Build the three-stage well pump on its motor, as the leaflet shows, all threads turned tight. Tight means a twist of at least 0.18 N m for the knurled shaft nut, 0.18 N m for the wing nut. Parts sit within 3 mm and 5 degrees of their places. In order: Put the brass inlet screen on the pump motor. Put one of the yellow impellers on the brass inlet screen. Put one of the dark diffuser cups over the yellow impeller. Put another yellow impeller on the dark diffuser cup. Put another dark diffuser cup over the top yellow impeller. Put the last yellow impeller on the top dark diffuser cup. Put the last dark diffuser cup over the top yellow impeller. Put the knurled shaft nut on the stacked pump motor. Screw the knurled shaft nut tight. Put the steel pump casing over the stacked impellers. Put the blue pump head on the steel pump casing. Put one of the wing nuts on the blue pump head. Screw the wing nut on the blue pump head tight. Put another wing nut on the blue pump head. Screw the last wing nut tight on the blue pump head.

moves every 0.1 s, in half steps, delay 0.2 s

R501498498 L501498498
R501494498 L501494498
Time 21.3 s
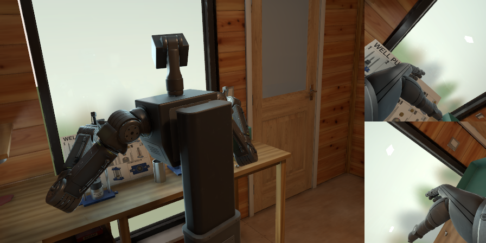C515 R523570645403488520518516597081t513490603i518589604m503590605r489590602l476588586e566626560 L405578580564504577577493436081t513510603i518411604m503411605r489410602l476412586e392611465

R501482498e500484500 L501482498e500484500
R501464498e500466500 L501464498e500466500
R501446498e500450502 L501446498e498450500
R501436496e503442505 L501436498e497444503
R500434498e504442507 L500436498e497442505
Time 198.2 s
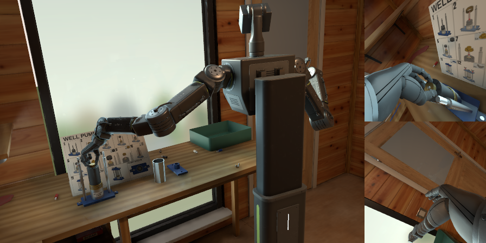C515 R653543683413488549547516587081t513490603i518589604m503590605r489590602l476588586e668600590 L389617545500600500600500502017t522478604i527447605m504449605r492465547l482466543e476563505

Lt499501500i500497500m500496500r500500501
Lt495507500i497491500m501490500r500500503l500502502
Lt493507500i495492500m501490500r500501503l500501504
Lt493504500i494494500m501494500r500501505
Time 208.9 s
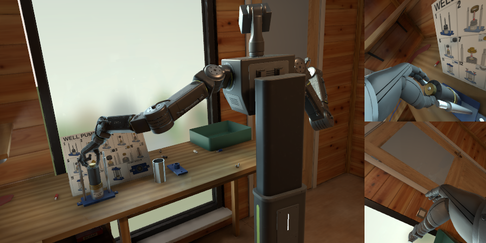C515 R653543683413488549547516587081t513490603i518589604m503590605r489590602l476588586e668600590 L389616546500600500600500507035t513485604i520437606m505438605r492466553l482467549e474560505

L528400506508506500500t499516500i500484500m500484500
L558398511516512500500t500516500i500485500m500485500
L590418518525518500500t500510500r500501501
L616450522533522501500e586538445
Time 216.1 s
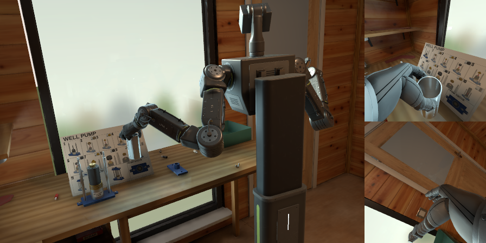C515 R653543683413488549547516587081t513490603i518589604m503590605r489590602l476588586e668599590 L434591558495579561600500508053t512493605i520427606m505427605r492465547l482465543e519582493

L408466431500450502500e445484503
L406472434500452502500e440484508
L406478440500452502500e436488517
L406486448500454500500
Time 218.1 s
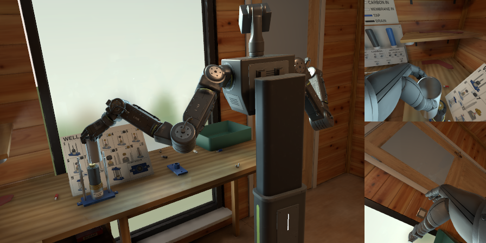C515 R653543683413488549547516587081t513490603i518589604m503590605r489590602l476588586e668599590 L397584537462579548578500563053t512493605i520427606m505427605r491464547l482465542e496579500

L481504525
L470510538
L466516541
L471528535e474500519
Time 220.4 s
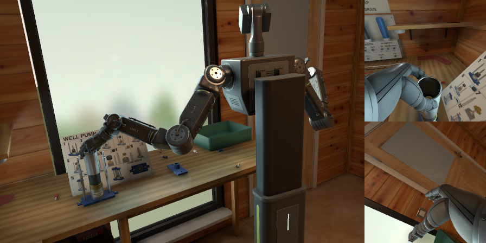C515 R653543683413488549547516587081t513490603i518589604m503590605r489590602l476588586e668600590 L390604545462579548578499563053t512493605i520427606m505427605r491464547l482465542e493584507

L504540499e508512508
L504532499e506510507
L504524499e505506505
hold
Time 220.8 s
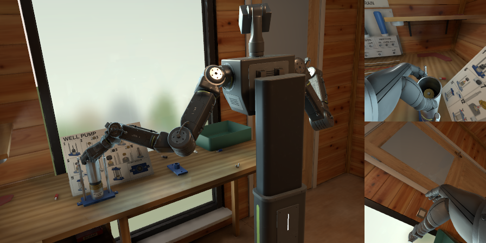C515 R653543683413488549547516587081t513490603i518589604m503590605r489590602l476588586e668600590 L390612545462579548578499563053t512493605i520427606m505427605r491464547l482465542e494586508

hold
hold
hold
hold
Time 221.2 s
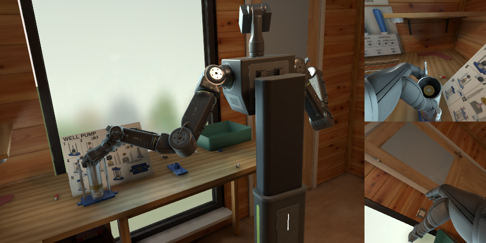C515 R653543683414488549547516587081t513490603i518589604m503590605r489590602l476588586e668600590 L390615545462579548578499563053t513493605i520427606m505428605r491464547l482465542e495587509

L500502500t501490499i500504500m499505499
Lt499500500i499500500m500500501
Lt500501500i500499500m500499500
Lt500501500i500498500m500498500
Lt500502500i500498500m500498500
Lt500502500i500497500m500497500
Lt500503500i500497500m500497500
Lt500503500i500499500r500501503l500501503
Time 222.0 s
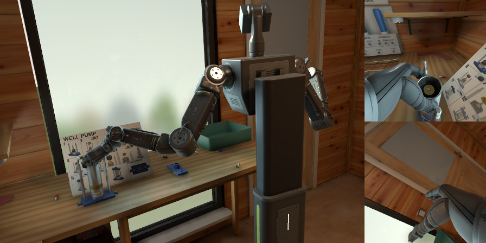C515 R653543683413488549547516587081t513490603i518589604m503590605r489590602l476588586e668600590 L390615545462579548578499563060t513496604i520423606m505424605r491464547l482465542e495587509

hold
Lr500502506l501502505
L506492492r500500504l500500503
L516482480r500500502
L529470465r500500502l500500501
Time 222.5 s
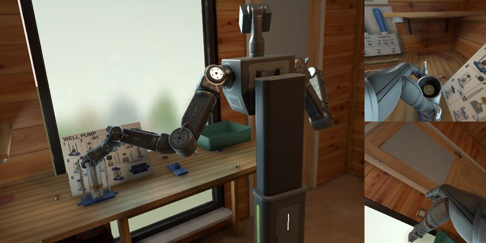C515 R653543683413488549547516587081t513490603i518589604m503590605r489590602l476588586e668600590 L390615545462579548578499563063t513498604i520423606m505422605r491466551l482466546e495587509

L539460454r500501502l500500501
L549452456500506500500t500495500i500505500m500505500r500501503l501501503
L560448467500516500500i500510500l501501502
L568454490500528500500t500495500i500505500m500505500e550466441
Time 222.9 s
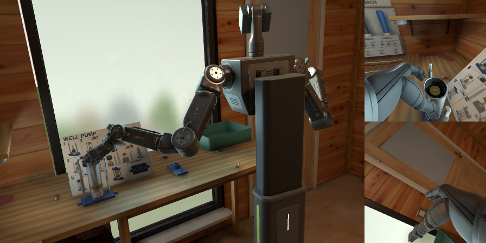C515 R653543683414488549547516587081t513490603i518589604m503590605r489590602l476588586e668600590 L394611540462579548578499563063t513499604i520423606m505422605r491466554l481466548e500585503

L569468513500538502500t500495500i500504500m500505500e546462444
L567484532500544502500t500495500i500502500m500505500
L565498542500546500500t500499500i500500499m500501500e536482471
L563506549500548500500t500494500i500503500m500503500r500500499e533494482
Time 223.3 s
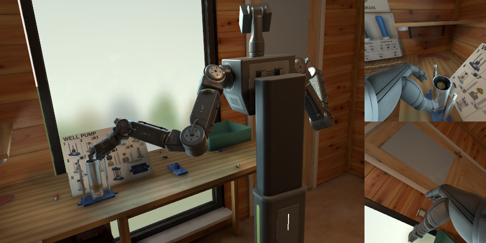C515 R653543683414488549547516587081t513490603i518589604m503590605r489590602l476588586e668600590 L405604539469579553587500550050t513493605i520430606m505429605r491467556l482467550e508580494

L561512551500548500500t500498500i500501500m500502500r500499500e530506495
L560514554502550500500t500493499i500504500m500504499r500500499e524508498
L560516556502550500500t500501500i499500500m500501500r500499500e518504498
L559518558502550500500i500499500e514510505
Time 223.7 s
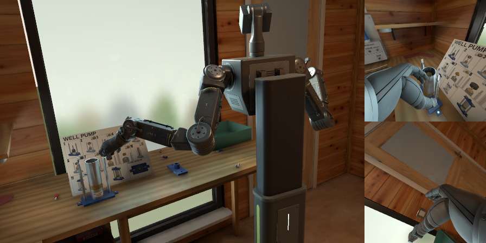C515 R653543683414488549547516587081t513490603i518589604m503590605r489590602l476588586e668600590 L414605545482579558596500529044t513488605i520432605m505432605r491467555l482467550e512579492

L557520559500550500500i500499500e509508504
L557522561500550500500m500499500
L557524561500548500500
L557524561502548500500
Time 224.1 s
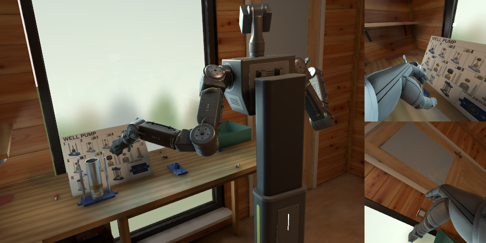C515 R653543683414488549547516587081t513490603i518589604m503590605r489590602l476588586e668600590 L426608556501579561600500499044t513489605i520433605m505433605r491466555l482467550e515581493

L558526563502548500500
L558528563502548500500
L558530564500548500500
L560532564500548500500r500501500
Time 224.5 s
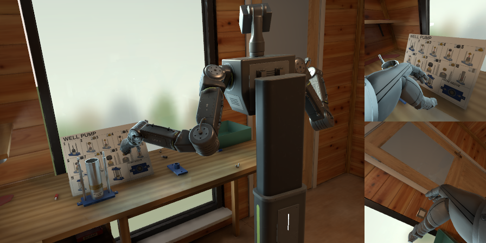C515 R653543683414488549547516587081t513490603i518589604m503590605r489590602l476588586e668600590 L435611564515579560597500475044t513489605i520433605m505432605r491466555l482467550e514580492

L560534564500548500500
L561538566500548500500
L563540566500548498500
L565544567500548498500
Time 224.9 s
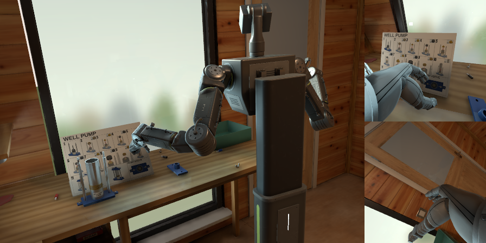C515 R653543683414488549547516587081t513490603i518589604m503590605r489590602l476588586e668600590 L446617576532579552585500447044t513489605i520433605m505432605r492467555l482467550e509581495

L568546570500548500500
L570556572500548500500
L575564573502548500500e460520540
L574572569500542500500e465522543
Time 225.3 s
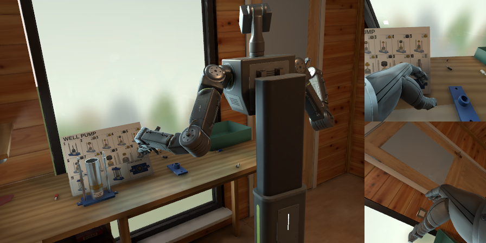C515 R653543683414488549547516587081t513490603i518589604m503590605r489590602l476588586e668600590 L457625587545579542568500427044t513489605i520433605m505432605r492467555l482467550e504584500

L570574562500534500500e477526542
L558570548500524500500e493528539
L545558533500514500500
L531540517500508500500
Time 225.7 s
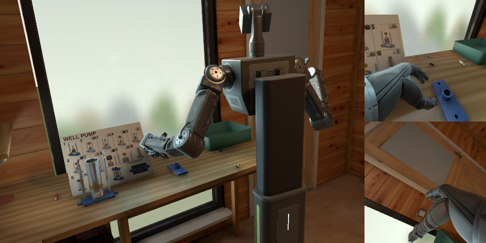C515 R653543683414488549547516587081t513490603i518589604m503590605r489590602l476588586e668600590 L469637598554579530549500413044t513489605i520433605m505432605r492467555l482467550e500588507

L516522509
hold
hold
hold
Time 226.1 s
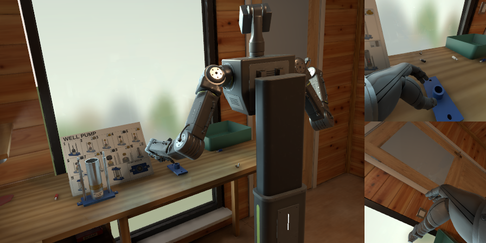C515 R653544683414488549547516587081t513490603i518589604m503590605r489590602l476588586e668600590 L474643601555579528545500411044t513489605i520433605m505432605r492467555l482467550e500590509

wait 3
L498500499
hold
hold
L500500498
hold
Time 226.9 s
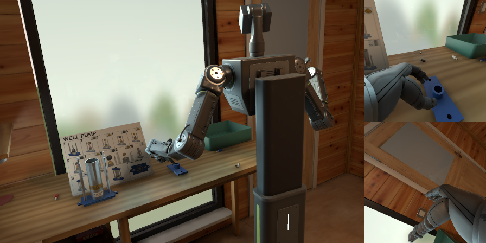C515 R653543683414488549547516587081t513490603i518589604m503590605r489590602l476588586e668600590 L474644601555579528545500411044t513489605i520433605m505432605r492467555l482467550e500591509

hold
L506514507500498500500
L513528513500496500500
L523536519
L531536519500496500500
L531532517
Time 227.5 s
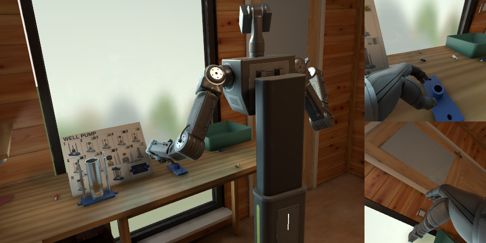C515 R653543683414488549547516587081t513490603i518589604m503590605r489590602l476588586e668600590 L474645602555579528546500411044t513489605i520433605m505432605r492467555l482467550e501591510

L526528513
L516518509
hold
hold
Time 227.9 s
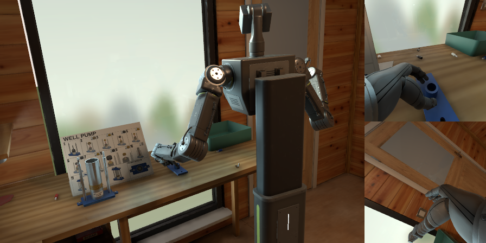C515 R653544683414488549547516587081t513490603i518589604m503590605r489590602l476588586e668600590 L479651605554579529547500412044t513489605i520433605m505432605r492467555l482467550e504594512

hold
hold
Lt500494500i500506500m500506500
Lt500489500i500511500m500511500
Lt500488500i500512500m500512500
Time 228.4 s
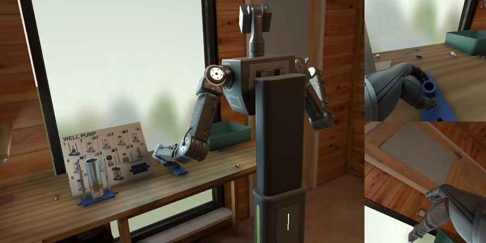C515 R653543683414488549547516587081t513490603i518589604m503590605r489590602l476588586e668600590 L480652605554579529547500412043t513489605i520434605m505433605r492467555l482467550e504595513

Lt500497500i500501500m500501500
Lt500492498i499503499m500502499r500499499l500500499
L501500498t501483495i499507498m500505497r500500497l500500498
Lt502480493i499510497m500509496l501500498
Lt502482494i499510497r500500498l501500498
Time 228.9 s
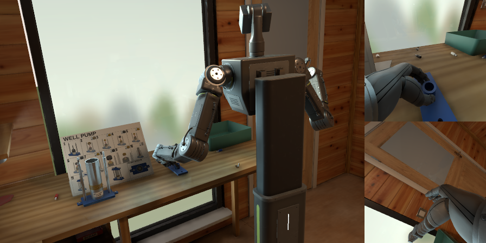C515 R653544683414488549547516587081t513490603i518589604m503590605r489590602l476588586e668600590 L480652605554579529547500412028t513481605i520440605m505440605r492466555l482467550e504595513

Lt502480494i498513497m499511497r500500498l501499498
L500496498r500500498
L500488498r500500498l500500498
L500482498
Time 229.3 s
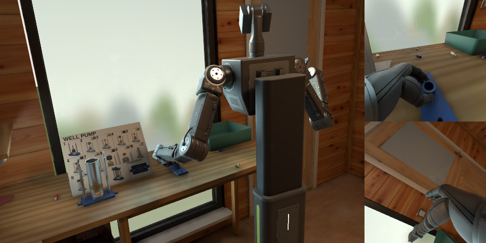C515 R653544683414488549547516587081t513490603i518589604m503590605r489590602l476588586e668600590 L480652605554579529547500412025t512479604i520441605m505442605r492466552l483466547e504595513

L500468498i499512497m500509497r500500498l500500498
L498454499
L494432493500498500500
L489408486500494500500t504479494r500499498l500499499
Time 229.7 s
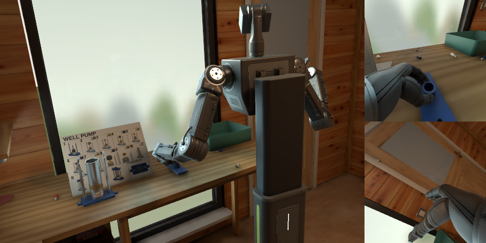C515 R653543684413488549547516587081t513490603i518589604m503590605r489590602l476588586e668600590 L480649605554579529547500412025t511479604i519442605m504442605r492467550l482467545e504594512

L481388474500488500500
L470378460502482500500
L461380446502474500500
L450386434502468500500
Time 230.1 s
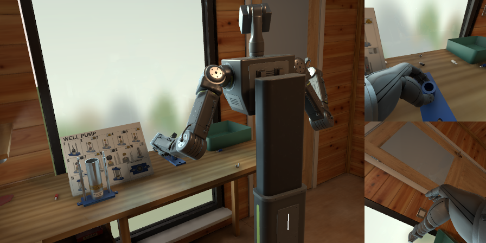C515 R653543684413488549547516587081t513490603i518589604m503590605r489590602l476588586e668600590 L477633602552579532552500415025t512479604i520442605m504442605r492466548l482466544e502588504

L443396423500464500500
L437406416500460500500
L432416411500456500500e556484466
L429424408500454500500e563500481
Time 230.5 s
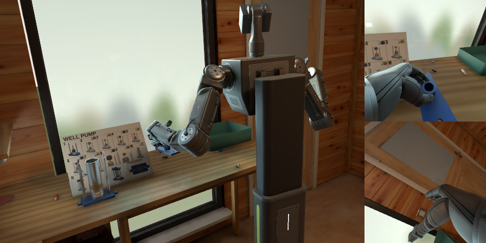C515 R653543683413488549547516587081t513490603i518589604m503590605r489590602l476588586e668600590 L468615591545579541568500426025t512479604i520442605m505442605r492466548l482465544e507580495

L427432406500452500500e563518496
L426440404502452500500e552520504
L424448405502452500500
L424454405500452500500t505479493r500499499l500499499
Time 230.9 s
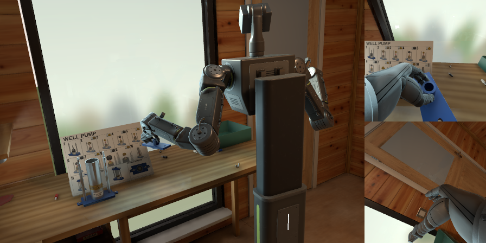C515 R653543683414488549547516587081t513490603i518589604m503590605r489590602l476588586e668600590 L456604576533579552584500446025t512479604i520442605m505442605r492466548l482465544e517581492

L425458407500452500500
L425460409500452500500
L425464409500452500500e503516512
L423466409500452500500e498522517
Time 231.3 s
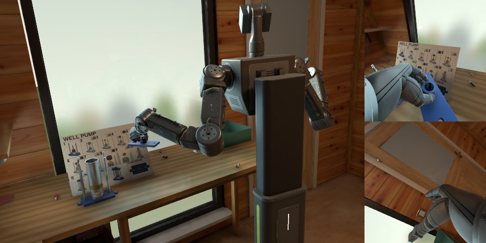C515 R653543683413488549547516587081t513490603i518589604m503590605r489590602l476588586e668600590 L444597563520579558594500467025t513479604i520441605m504443605r492465547l482465543e519581491

L424470411500450500500
L422472411500450500500
L422474413500450500500
L420476414500452500500
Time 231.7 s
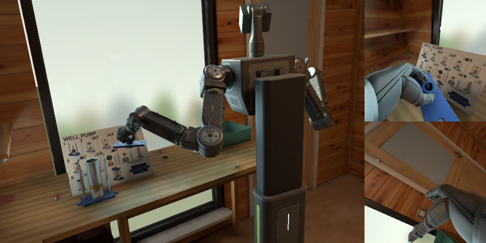C515 R653543683413488549547515587081t513490603i518589604m503590605r489590602l476588586e668600590 L430592547502579561600500497025t513479604i520441605m504443605r492465547l482465543e519582493

L421480418500452500500t502479493r499499500
L420484422500452502500
L418490429500452502500
L416496438498452500500
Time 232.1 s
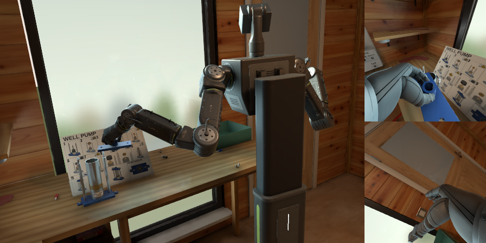C515 R653543683413488549547515587081t513490603i518589604m503590605r489590602l476588586e668600590 L418589535488579561598499520025t513479604i520441605m504443605r492464547l482465543e515581493

L424504454498458500500
L439514477498470500500
L460516495
L480510503500492502500
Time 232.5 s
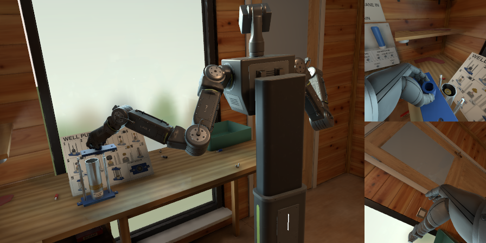C515 R653543683413488549547515587081t513490603i518589604m503590605r489590602l476588586e668600590 L403589525473579555589500545025t512479604i520441605m504442605r491464547l482465543e506581496

L495504503
hold
hold
hold
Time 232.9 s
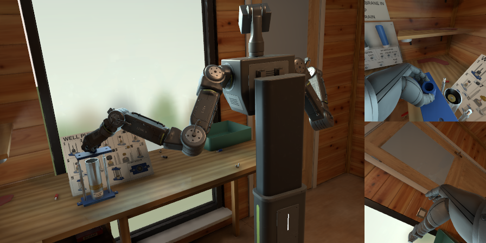C515 R653543683413488549547515587081t513490603i518589604m503590605r489590602l476588586e668600590 L400591525470579554588500548025t512479604i520441605m504442605r491464547l482465543e504582498

hold
hold
hold
L505494503
hold
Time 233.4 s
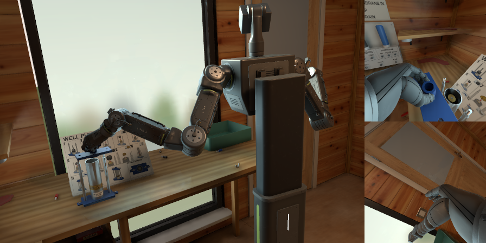C515 R653543683413488549547515587081t513490603i518589604m503590605r489590602l476588586e668600590 L400591525470579554588500548025t512479604i520441605m504442605r491464547l482465543e504582498

hold
hold
hold
L495498514
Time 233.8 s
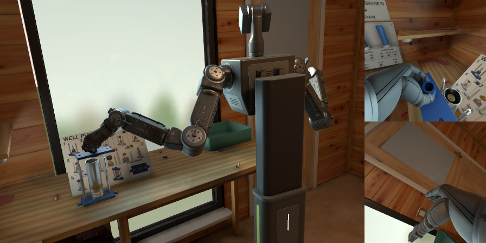C515 R653543683413488549547515587081t513490603i518589604m503590605r489590602l476588586e668600590 L401591526470579554588500548025t512479604i520441605m504442605r491464547l482465543e504582498

L488500527
L479500540
L476502547500502500500
L474502549
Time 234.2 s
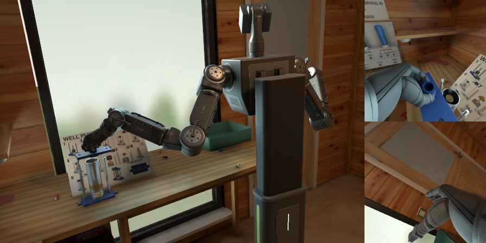C515 R653543683413488549547515587081t513490603i518589604m503590605r489590602l476588586e668600590 L399591529470579554588500548025t512479604i520441605m504442605r491464547l482465543e502583499

L474504549
L475506551502502501500
L474508549e470500521
L476512547e472500521
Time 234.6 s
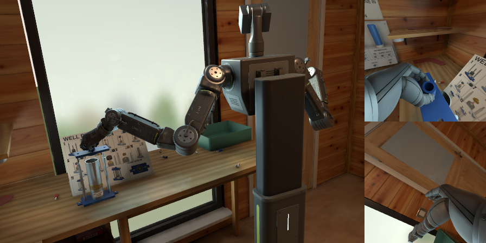C515 R653543683413488549547515587081t513490603i518589604m503590605r489590602l476588586e668600590 L394593537471579555588500547024t512479604i520441605m504442605r491464547l482465543e496583503

L479516542e478500520
L488520527e487504515
L495522515
L501520504
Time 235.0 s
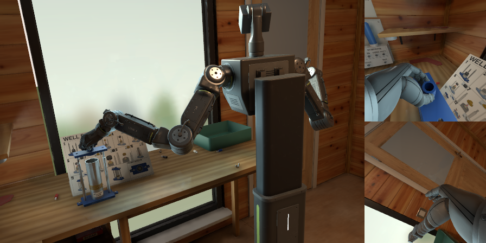C515 R653543683413488549547515587081t513490603i518589604m503590605r489590602l476588586e668600590 L390595544471578555588500547024t512479604i520441605m504442605r491464547l482465543e493583506

L504516501
L504510499
hold
hold
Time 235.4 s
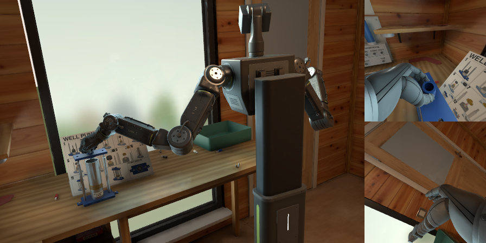C515 R653543683413488549547516587081t513490603i518589604m503590605r489590602l476588586e668600590 L390599545471578555588500547025t512479604i520441605m504442605r491464547l482465543e493584507

hold
hold
hold
hold
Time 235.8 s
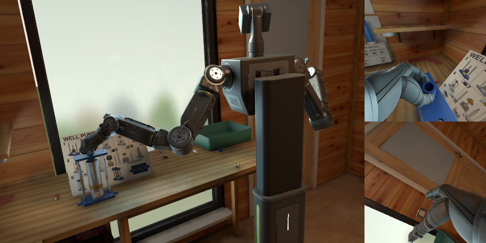C515 R653543683413488549547515587081t513490603i518589604m503590605r489590602l476588586e668600590 L389600545471578555588500547025t512479604i520441605m504442605r491464547l482465543e493585507

L505492497
hold
hold
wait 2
L504506499
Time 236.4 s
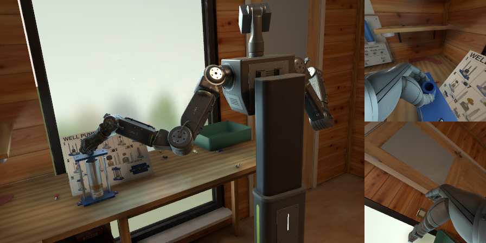C515 R653543683413488549547515587081t513490603i518589604m503590605r489590602l476588586e668600590 L390600545471578555588500547025t512479604i520441605m504442605r491464547l482465543e493585507

L504518499
L504524499
L504522499
L502518500
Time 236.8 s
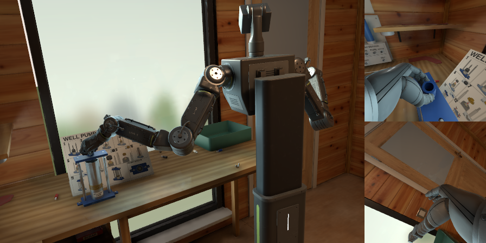C515 R653543683413488549547516587081t513490603i518589604m503590605r489590602l476588586e668600590 L390602545471578555588500547024t512479604i520441605m505442605r491464547l482465543e494585508

L504514499
hold
hold
hold
